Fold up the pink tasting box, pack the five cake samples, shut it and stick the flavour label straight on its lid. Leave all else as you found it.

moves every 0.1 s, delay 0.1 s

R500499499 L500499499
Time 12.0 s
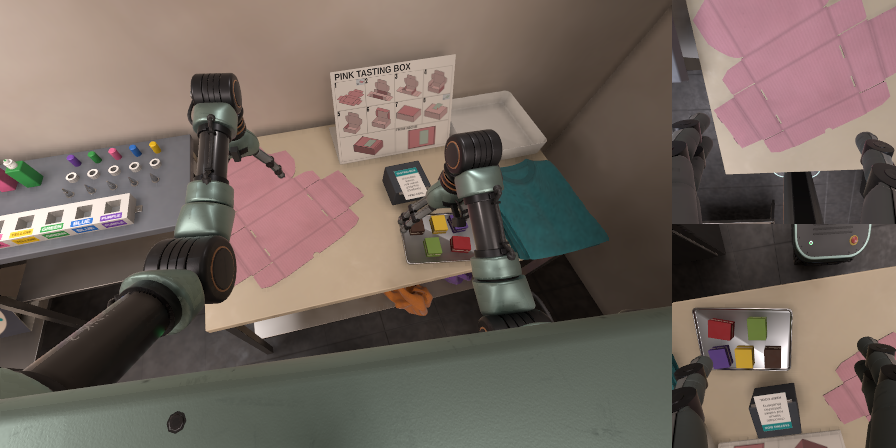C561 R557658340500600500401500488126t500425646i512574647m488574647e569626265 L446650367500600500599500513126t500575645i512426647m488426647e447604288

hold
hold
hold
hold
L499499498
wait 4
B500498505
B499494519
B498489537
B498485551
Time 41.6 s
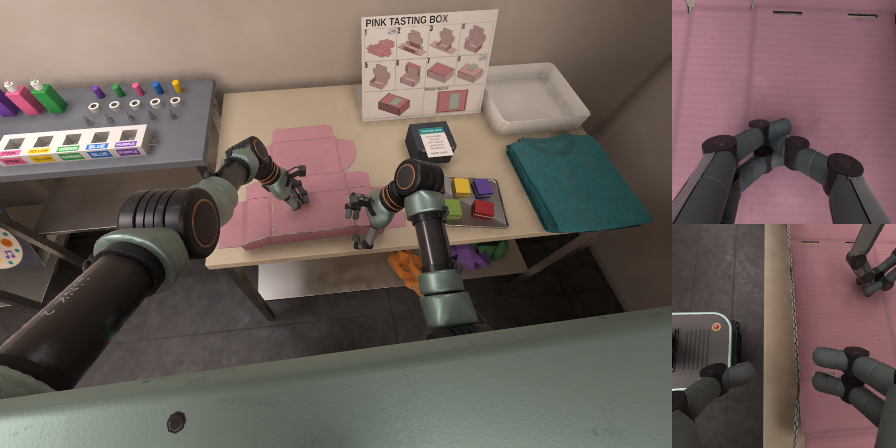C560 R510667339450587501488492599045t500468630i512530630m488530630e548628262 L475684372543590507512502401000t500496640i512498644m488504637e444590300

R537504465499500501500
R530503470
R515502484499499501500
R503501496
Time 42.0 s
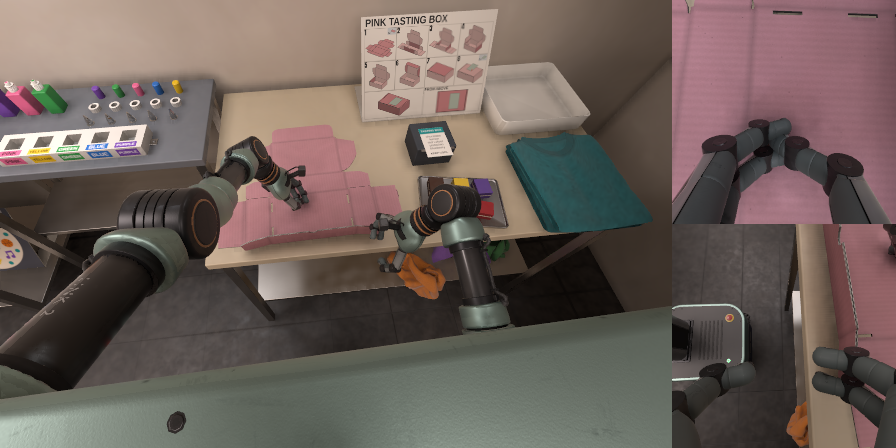C560 R524668325450587501488492599045t500468630i512530630m488530630e563630249 L474684372543590507512502401000t500496640i512498644m488504637e443590300

hold
R498501501
hold
hold
R498501502
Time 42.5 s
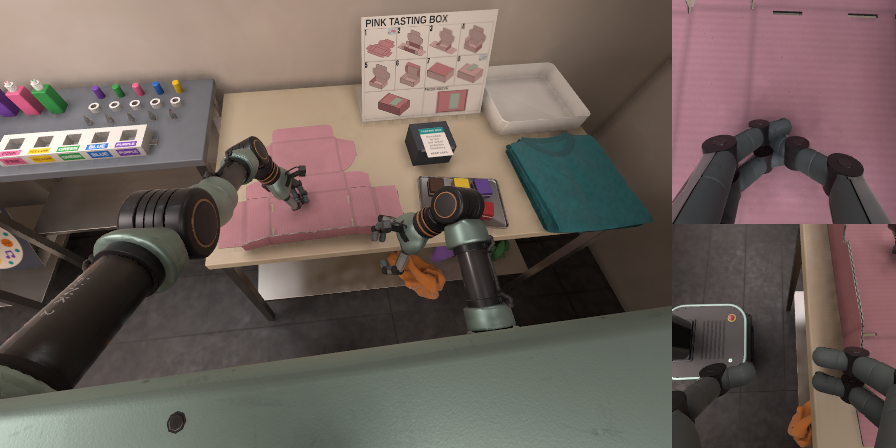C560 R524668325449586500488493599045t500468630i512530630m488530630e565629248 L474684372543590507512502401000t500496640i512498644m488504637e444590300

R498502503
hold
hold
hold
R502516502500500503500
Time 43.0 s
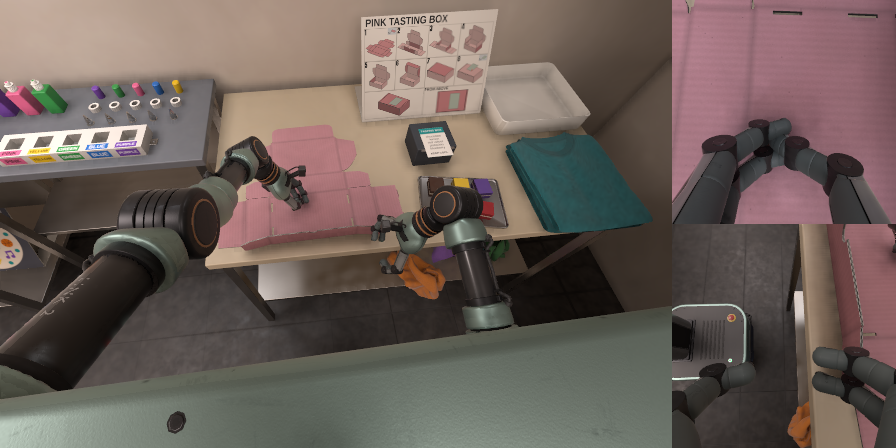C560 R524668325449586500488493599045t500468630i512530630m488530630e565629248 L474684372543590507512502401000t500496640i512498644m488504637e444590300

R505531504499500506500
R507536506499499506500
R505530509499499505500
R501520514500500504500
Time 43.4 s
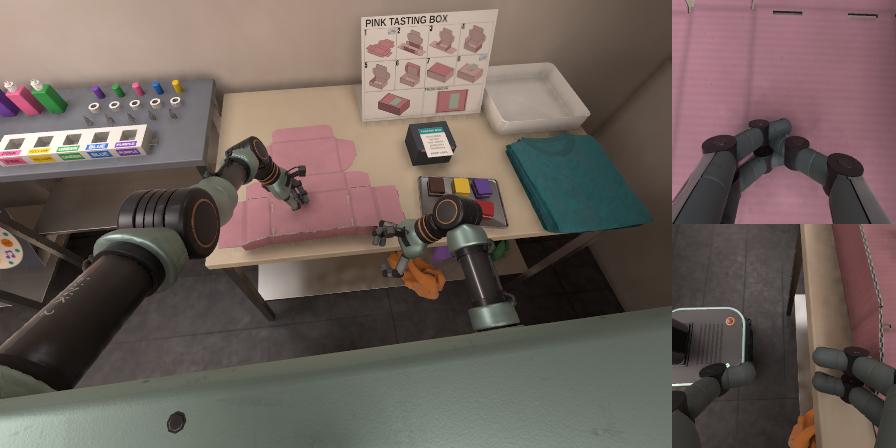C560 R526678327444583499487493599045t500468630i512530630m488530630e569629249 L474684372543590507512502401000t500496640i512498644m488504637e443590300

R499511519
R497504523
R495501523
R494500524
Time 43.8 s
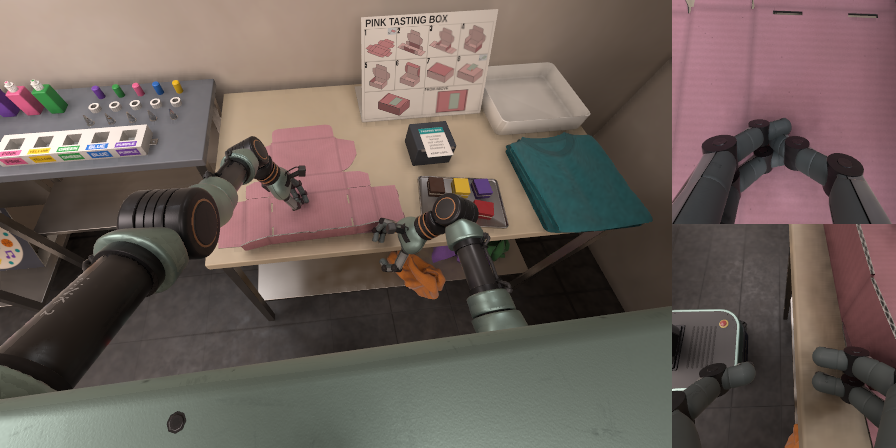C560 R526684334441581499488492599045t500468630i512530630m488530630e568628256 L474684372543590507512502401000t500496640i512498644m488504637e443590300

R493500525
R491499526
R488498523500500498500i500501501
R482496517500500495500
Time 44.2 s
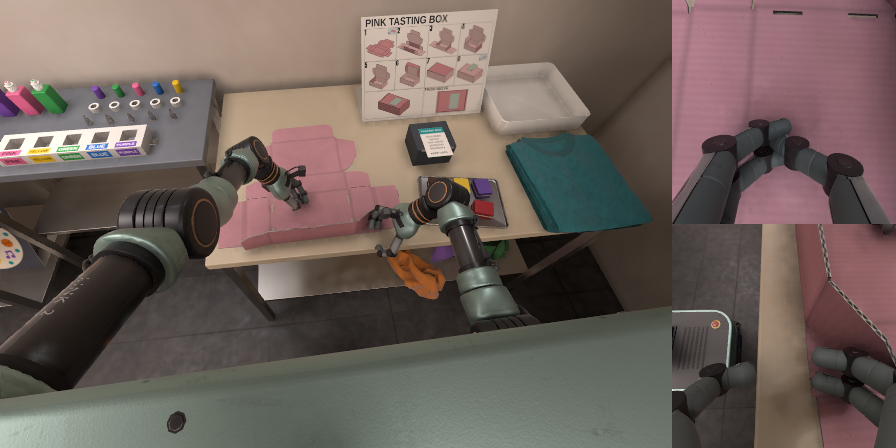C560 R524684344441581499488493599045t500468630i512530630m488530630e565627266 L474684372543590507512502401000t500496640i512498644m488504637e443590300

R476494509501500492500
R473492503501501490500
R472491500501501491500i500501500
R471493499
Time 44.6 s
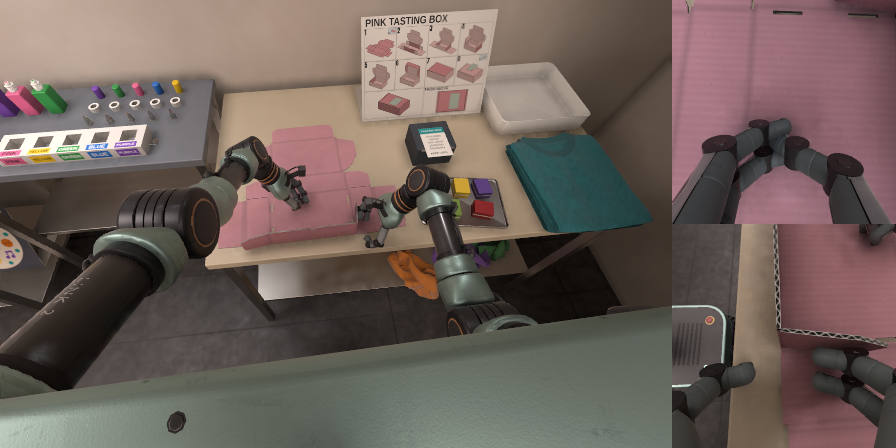C560 R516682348449586500487493599045t500468630i512530631m488530630e555626270 L474684372543590507512502401000t500496640i512498644m488504637e443590300

R472496498
R474498498500500502500
R476498497499500504500
R484499498499499504500
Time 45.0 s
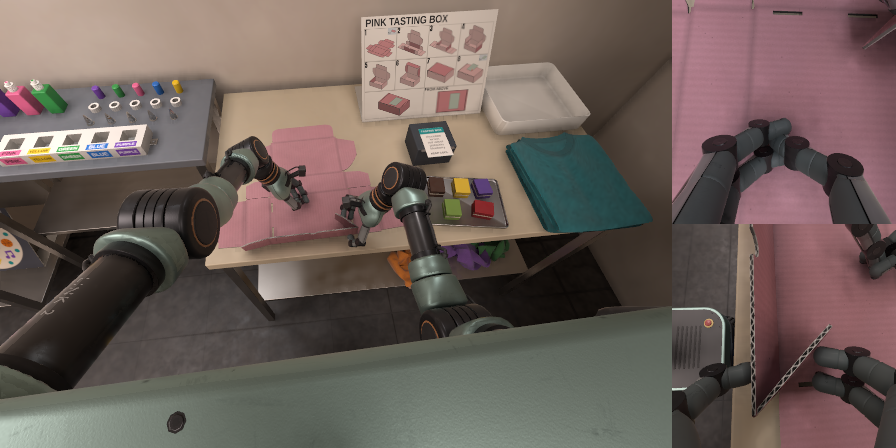C560 R505679347451587500488493599046t500468630i512531631m488530630e545626269 L474684372543590507512502401000t500496640i512498644m488504637e444590300

R493500500
hold
Ri500499500
Rt500506500m500496501
hold
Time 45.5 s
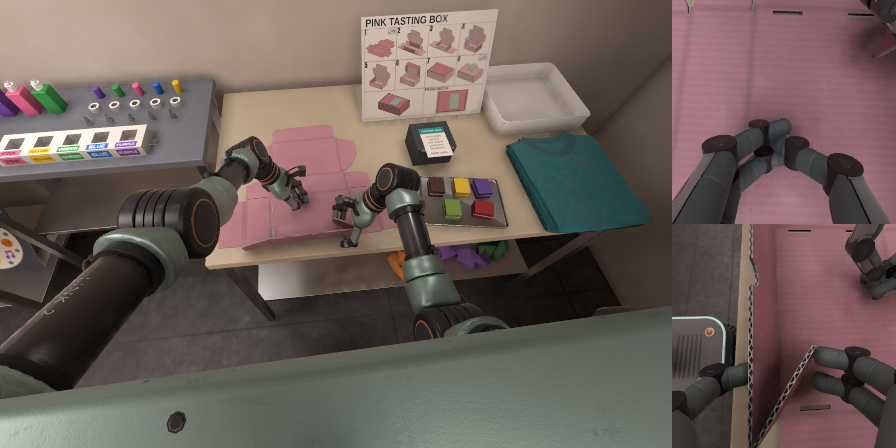C560 R501679347448586499487493599046t500468630i512531631m488530630e543625269 L474684372543590507512502401000t500496640i512498644m488505637e444590300

Rt500506500m500495500
Rt500504500m500495500
Rm500494500
Rm500495500
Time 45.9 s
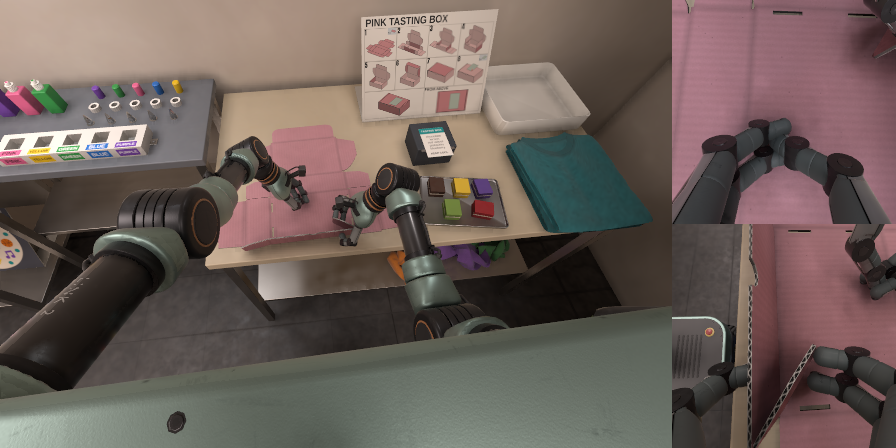C560 R501679347448586499487493599037t500474630i512531631m488526631e543625269 L474684372543590507512502401000t500496640i512498644m488505637e444590300

Rt500497500m500495500
Rm500495500
Rt500500499i500497499m500498499
Rt500507497i500493498m500495497
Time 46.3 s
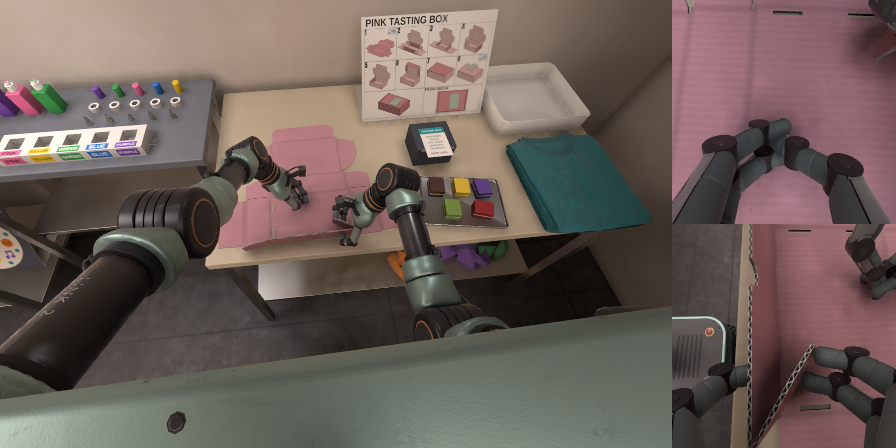C560 R501679347448586499487493599035t500473630i512531631m488520631e543625269 L474684372543590507512502401000t500496640i512498644m488505637e444590300

Rt500513494i500489496m500491495
Rt500510495i500492497m500493496
Rt500505498i500496499m500495499
Rt500502500i500498500m500496500
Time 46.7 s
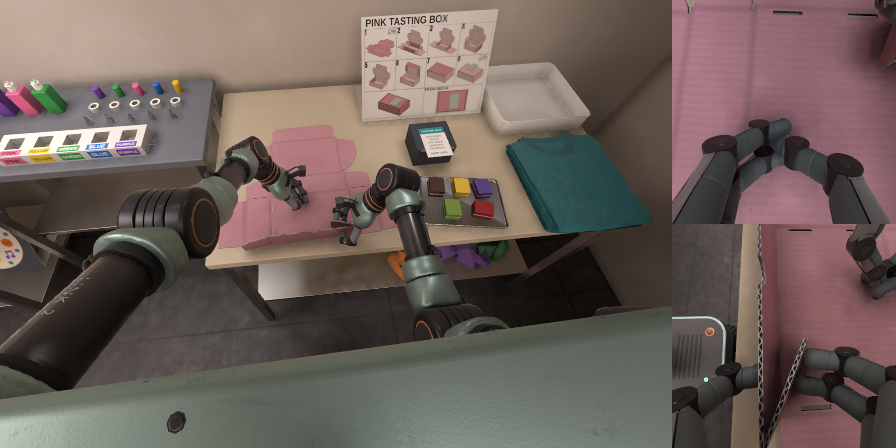C560 R501679347448586499487493599019t500482626i512522628m488514628e543625269 L474684372543590507512502401000t500496640i512498644m488505637e444590300

Rt500502501i500498501
Rt500504500i500497500m500496500
Rt500505499i500496500m500495499
Rt500505499i500496500m500495499
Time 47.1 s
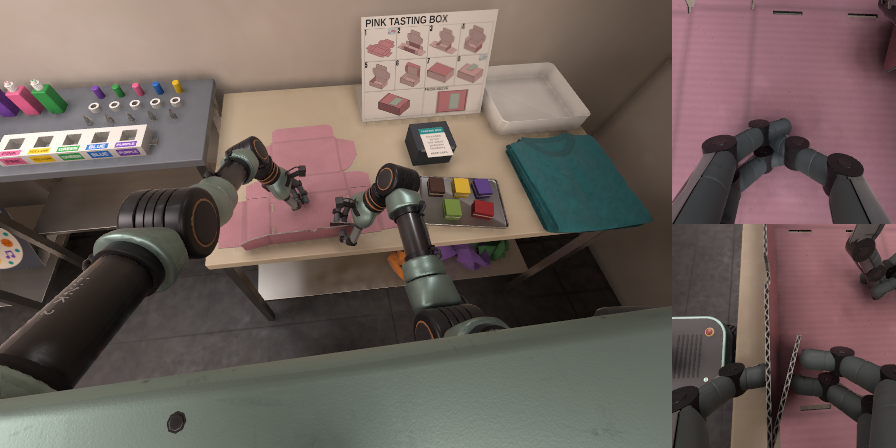C560 R501679347448586499487493599015t500483627i512520628m488512628e543625269 L474684372543590507512502401000t500496640i512498644m488504637e444590300

Rt500504499m500495499
Rt500504499i500497500m500495499
Rt500504500i500497500m500495499
Rt500504500i500497500m500495499
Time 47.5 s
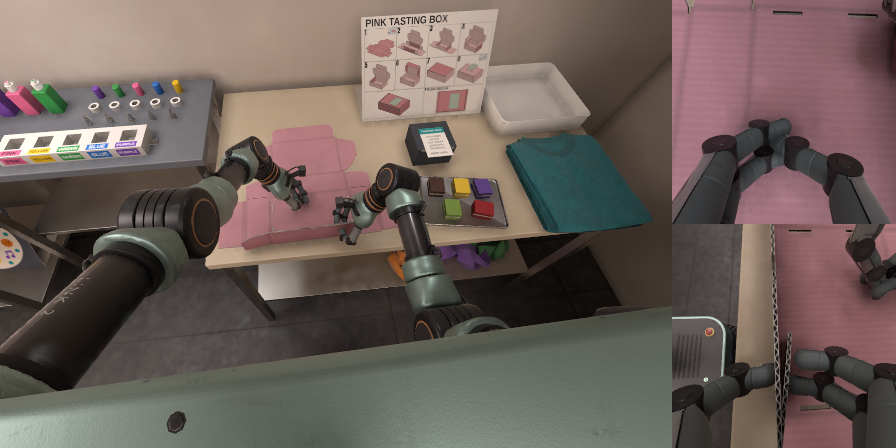C560 R501679347448586499487493599008t500487627i512516628m488508629e543625269 L474684372543590507512502401000t500496640i512498644m488504637e444590300

hold
R499501506t500501499i500501500m500498499
R500501512500501499500t500499499i500502500m500500499
R506501513500501497500t500497499i500504500m500502499
